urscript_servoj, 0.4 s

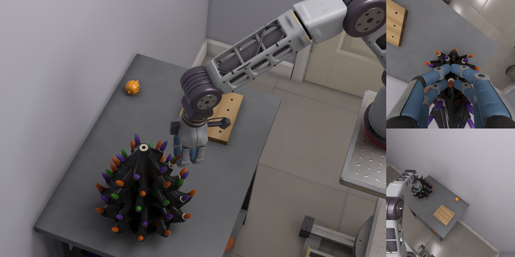R joints -40 32 89 -1 54 -83, 773 398 237, 8 5 -100, -55 83 -1, 0, tips 18 -7 146, 18 7 146, -18 12 147, -18 -13 147. Torso joints 385. Camera 486 1271 1545, 18 -58 -79, -93 -35 4
servoj([-0.6974, 0.5571, 1.5481, -0.0221, 0.9446, -1.4463])
rq_move(255)
set_thumb([0.018, -0.007, 0.146])
set_index([0.018, 0.007, 0.146])
set_middle([-0.018, 0.012, 0.147])
set_ring([-0.018, -0.013, 0.147])
set_torso([0.385])

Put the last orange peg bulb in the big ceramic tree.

servoj([-0.6972, 0.5676, 1.5412, -0.0221, 0.9407, -1.4462])
set_thumb([0.018, -0.005, 0.145])
set_index([0.018, 0.003, 0.145])
set_middle([-0.018, 0.006, 0.145])
set_ring([-0.018, -0.005, 0.145])
